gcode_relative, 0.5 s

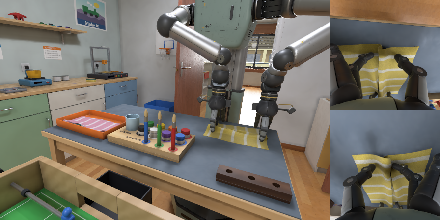R 340 111 19, 9 2 -100, -98 -15 -9, 38, tips 0 -32 145, 23 102 129, 0 24 145, -23 103 129. L 308 303 22, 7 2 -100, 98 17 7, 48, tips 0 32 145, 23 -101 130, 0 -34 147, -23 -99 132. Base. Camera 1081 367 318, -77 -56 -29, -60 80 2

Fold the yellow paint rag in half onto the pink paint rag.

T1 G91 G1 X0.0 Y0.0 Z0.0 A0.0 B0.0 C0.0 S45.1
T1 M100 (middle) 0.0 7.6 1.1
T2 G91 G1 X-0.2 Y0.3 Z0.0 A0.0 B0.0 C0.0 S36.6
T2 M100 (middle) 0.0 -2.1 0.4
